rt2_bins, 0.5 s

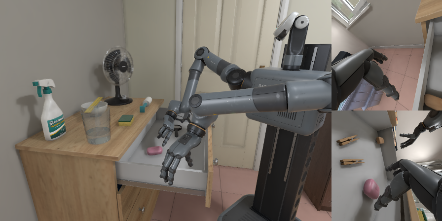R 430 -424 79, 62 -17 -77, 46 87 18, 70, tips 17 -13 122, 29 104 124, 6 44 75, -13 40 66. L 600 -85 156, 0 0 -100, -100 0 0, 96, tips 17 13 122, 29 -106 123, 6 -107 125, -18 -107 121. Camera 978 342 564, -57 -75 -32, -80 61 0

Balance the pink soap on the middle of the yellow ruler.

0 149 118 92 128 128 128 111 128 136 128 127 120 128 128 128 128 128 128 128 128 128 128 128 128 128 0 128 128 128 128 128 128 128 128 128 128 128 128
